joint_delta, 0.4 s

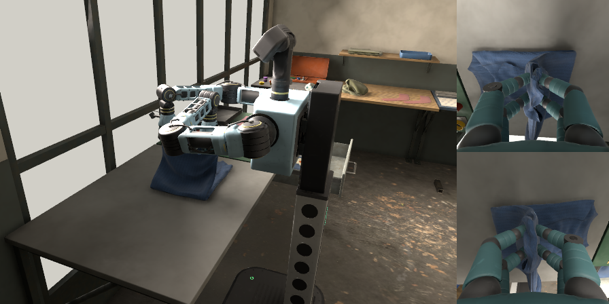R joints 87 19 -82 73 -96 97 -36, 545 -85 921, 0 -3 -100, -3 -100 3, 3, tips 19 -11 128, 19 8 127, -19 10 128, -19 -8 128. L joints 80 4 -79 100 81 -100 5, 349 -83 919, 0 -3 -100, 0 100 -3, 1, tips 18 10 128, 19 -7 127, -19 -8 128, -19 10 129. Torso joints 636. Base. Camera -187 1177 1512, 31 -86 -40, -94 -35 3

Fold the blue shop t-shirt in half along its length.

R501496499497500501501497t500522488i500469479m500467477r500533476 L499504501505500500500499t500478488i500531478m500533477r500465475 B499419501
